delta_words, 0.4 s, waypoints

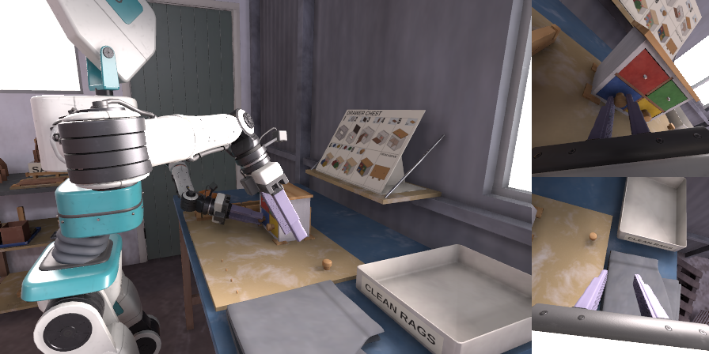R 59 265 633, 47 88 3, 36 -15 -92, 55. L -28 395 1057, 96 26 1, 22 -79 -58, 25. Base. Camera 448, 0 22 98, 100 0 0

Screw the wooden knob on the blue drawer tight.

R right 0 L right 2 tipaway 46 tipleft 17 close 5 B500500500
